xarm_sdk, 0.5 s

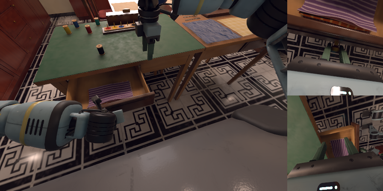R 590 -150 888, 0 1 -100, -100 0 0, 58. L 433 71 690, 50 1 -87, 0 -100 -1, 25. Base. Camera 225 -20 1139, 52 -16 -84, -30 -96 0
right.set_servo_cartesian([590.4, -150.1, 887.9, -179.9, 0.5, -89.8])
right.set_gripper_position(449)
left.set_servo_cartesian([433.1, 71.5, 690.5, -179.3, -29.9, -0.1])
left.set_gripper_position(197)
base.move(0.0, 0.0, 0.0)

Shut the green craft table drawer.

right.set_servo_cartesian([591.3, -150.2, 887.4, -179.9, 0.5, -89.8])
left.set_servo_cartesian([488.6, 71.2, 690.9, -180.0, -36.9, 0.3])
left.set_gripper_position(3)
base.move(-0.1, 0.0, 0.0)
